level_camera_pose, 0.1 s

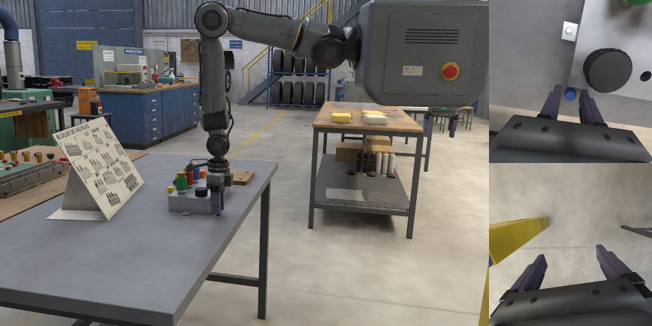R 800 280 1749, 0 100 0, -100 0 5, 94. L -77 459 1307, 0 100 0, 22 0 98, 35. Base. Camera 485, 0 23 97, 100 -2 0
R700570687500600500400500505094 L481615577500600500522500598035 B500500500

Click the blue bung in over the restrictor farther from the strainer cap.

L481615577500600500522500597010
